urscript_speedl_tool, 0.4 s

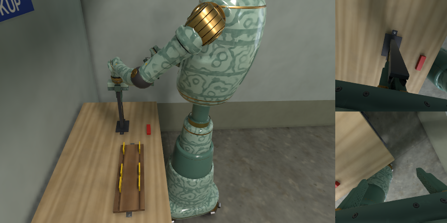R -58 628 1276, 0 100 0, 28 0 96, 110. L -249 606 962, 0 100 0, 99 0 11, 5. Base. Camera 1574, 3 58 82, 100 -5 0

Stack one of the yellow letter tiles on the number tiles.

speedl(in_tool([0.000, 0.000, 0.000, 0.00, 0.00, 0.00]), a=5) # right
rq_move(0) # right
speedl(in_tool([-0.001, -0.002, 0.002, 0.00, 0.00, 0.00]), a=5) # left
rq_move(202) # left
set_base([0.000, 0.000, 0.000])
